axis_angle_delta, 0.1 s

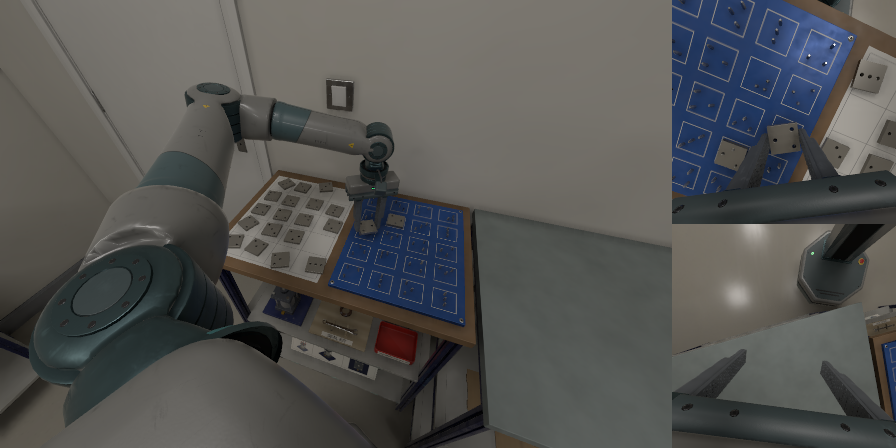R 519 -344 251, 0 0 -100, 0 100 0, 128. L 560 357 47, 0 0 -100, -83 56 0, 50. Base. Head 44 44. Camera 114 57 572, 51 49 -70, 69 -72 0

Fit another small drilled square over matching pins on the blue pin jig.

right position: 0.0 0.0 0.0; rotation: 0.23 -0.97 0.05 0.1
left position: 0.0 0.0 0.1; rotation: 0.00 0.00 -1.00 25.1; gripper: 4.0
base: 0.0 0.0 0.0
